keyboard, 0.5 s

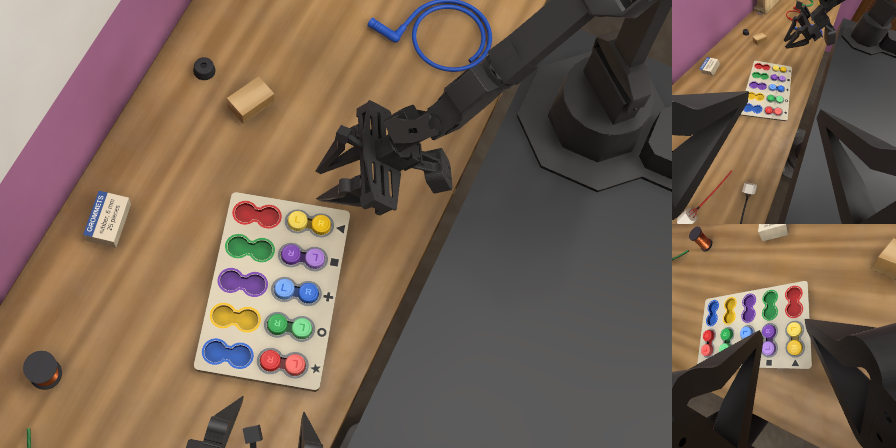R 33 1362 610, -67 74 -10, -3 11 99, 41. L -30 1189 258, 13 58 80, 97 9 -22, 66. Camera 2234, 3 93 38, 100 -3 0

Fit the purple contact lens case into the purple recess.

R> a26 f50 s28 i6 e5 l11
